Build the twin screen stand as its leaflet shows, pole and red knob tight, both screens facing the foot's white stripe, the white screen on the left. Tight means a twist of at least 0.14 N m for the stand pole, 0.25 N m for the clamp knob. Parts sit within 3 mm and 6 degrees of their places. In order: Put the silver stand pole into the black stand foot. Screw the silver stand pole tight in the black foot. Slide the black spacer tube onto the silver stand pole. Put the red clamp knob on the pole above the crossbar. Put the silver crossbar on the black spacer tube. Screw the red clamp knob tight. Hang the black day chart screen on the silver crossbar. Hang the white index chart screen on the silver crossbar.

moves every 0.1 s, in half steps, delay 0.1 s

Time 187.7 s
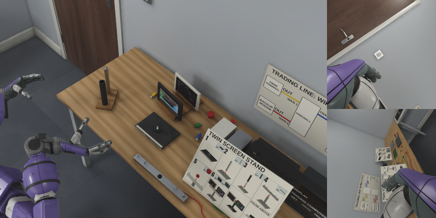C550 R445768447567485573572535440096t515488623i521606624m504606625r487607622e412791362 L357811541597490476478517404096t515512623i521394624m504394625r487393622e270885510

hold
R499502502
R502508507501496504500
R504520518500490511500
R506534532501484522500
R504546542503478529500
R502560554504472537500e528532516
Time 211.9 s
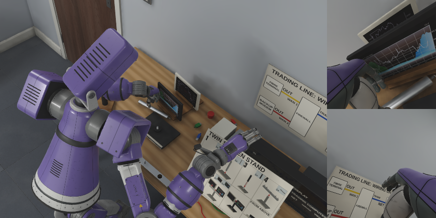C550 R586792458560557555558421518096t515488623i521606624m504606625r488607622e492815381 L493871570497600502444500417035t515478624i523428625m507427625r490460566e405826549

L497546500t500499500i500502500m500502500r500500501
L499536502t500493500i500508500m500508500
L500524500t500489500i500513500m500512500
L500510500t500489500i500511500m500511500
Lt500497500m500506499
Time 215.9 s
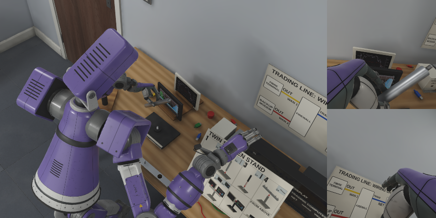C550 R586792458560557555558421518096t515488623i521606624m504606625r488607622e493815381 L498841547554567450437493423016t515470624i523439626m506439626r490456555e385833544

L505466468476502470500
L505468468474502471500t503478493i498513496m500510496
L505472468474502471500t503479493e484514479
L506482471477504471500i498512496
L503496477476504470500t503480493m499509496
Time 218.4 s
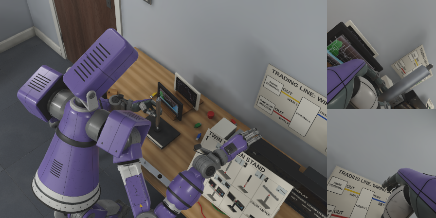C550 R586792458560557555558421518096t515488623i521606624m504606625r488607622e493815381 L500850536571502430430495429016t515470624i524439625m507439625r490456555e381845523

L499514502
L500512500
L500510500
L500508500t504477492i497513495
L500508500
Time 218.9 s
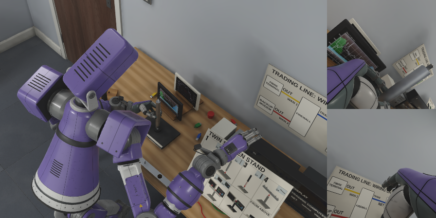C550 R586792458560557555558421518096t515488623i521606624m504606625r488607622e493815381 L500852536571502430430496429016t516470624i524439626m507439625r490456555e382846521

hold
L498508499
hold
hold
L498498499
L498488499
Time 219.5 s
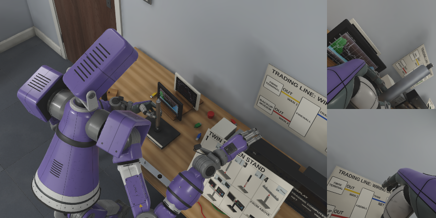C550 R586792458560557555558421518096t515488623i521606624m504606625r488607622e493815381 L500852536571502430430496429016t516470624i523439626m507439625r490456555e382846521

L498476499
L500468500
L500468500
L500476500e491488521
L500486500t502477492i499513496
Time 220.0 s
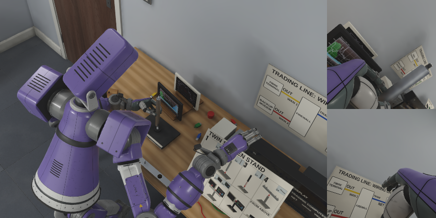C550 R586792458560557555558421518096t515488623i521606624m504606625r488607622e493815381 L499846536571502430430495429016t516470624i523439625m507439625r490456555e379844525

hold
hold
hold
L500502500t503478493i497512496m499510496
L500508500t503479493m499509496
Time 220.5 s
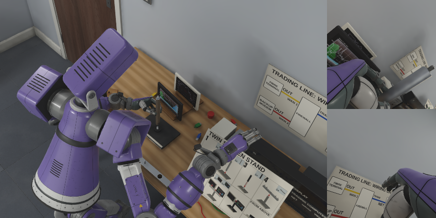C550 R586792458560557555558421518096t515488623i521606624m504606625r488607622e492815381 L499846536571502430430495429016t515470624i524440626m507439626r490456555e379843526

L500514500i498511496
L500516500t503480493
L500518500
L500518500
L500516500t503478493
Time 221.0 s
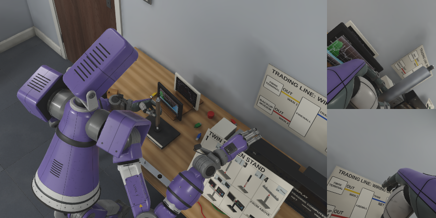C550 R586792458560557555558421518096t515488623i521606624m504606625r488607622e492815381 L499850536571502429430495429016t515470624i524440626m507439625r490456555e380845523

L500514500
L500512500
L500512500
L502510501
hold
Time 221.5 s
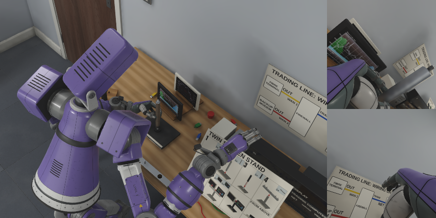C550 R586792458560557555558421518096t515488623i521606624m504606625r488607622e492815381 L500853536571502430430495429016t515470624i524440626m507439626r490456555e382846521

L500502500
hold
hold
hold
L500502500
L501504498502500501500
